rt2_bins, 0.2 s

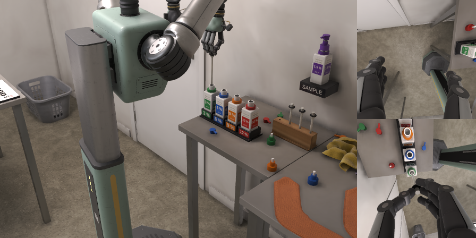R 470 124 1177, -15 -3 -99, -97 -18 15, 7, tips 0 -11 144, 23 8 145, 0 14 147, -23 8 145. L 442 428 1157, 0 0 -100, 0 -100 0, 126, tips 0 76 145, 23 -74 147, 0 -74 147, -23 -74 147. Base. Camera -411 -1212 1720, 41 78 -48, 88 -48 -3

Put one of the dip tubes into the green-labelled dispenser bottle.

0 128 128 118 128 128 128 255 128 128 128 128 128 128 128 128 128 128 128 128 128 128 128 128 128 128 0 128 128 128 128 128 128 128 128 128 128 128 128 128 128 128
